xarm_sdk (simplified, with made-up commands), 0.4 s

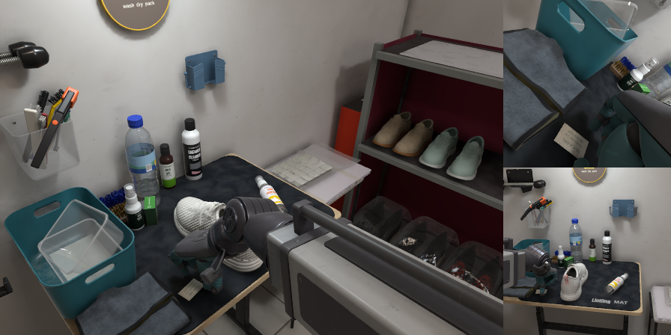R 516 360 714, 1 0 -100, 55 83 1, 19, tips 17 22 105, 17 74 106, 7 36 86, -9 31 78, -19 32 70. Camera 36 264 1283, 84 -1 -54, 0 -100 2
arm.set_servo_cartesian([516.4, 359.8, 713.6, 179.6, 0.6, 146.4])
arm.set_gripper_position(171)
arm.move_thumb(16.7, 21.5, 105.1)
arm.move_index(17.0, 74.4, 105.6)
arm.move_middle(6.7, 36.1, 86.0)
arm.move_ring(-9.0, 31.3, 77.8)
arm.move_little(-18.7, 31.9, 69.9)

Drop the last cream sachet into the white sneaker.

arm.set_servo_cartesian([516.0, 360.1, 704.7, 179.7, 0.6, 146.4])
arm.set_gripper_position(175)
arm.move_thumb(16.7, 21.7, 105.1)
arm.move_middle(6.7, 36.2, 86.2)
arm.move_ring(-9.1, 31.2, 77.5)
arm.move_little(-18.2, 32.1, 70.3)
